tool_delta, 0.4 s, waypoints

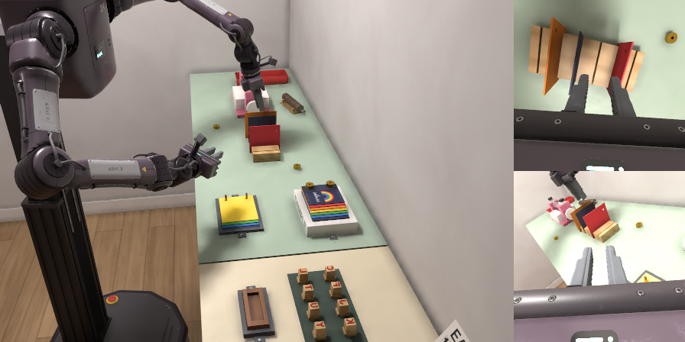R -132 708 1305, 42 22 88, 84 28 -47, 17. L 2 736 1714, 23 97 -1, 25 -7 -97, 28. Base. Camera 913, -1 51 86, 100 2 0

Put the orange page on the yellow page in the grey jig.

R537455521496504453500 L530426509504494518500 B500500500
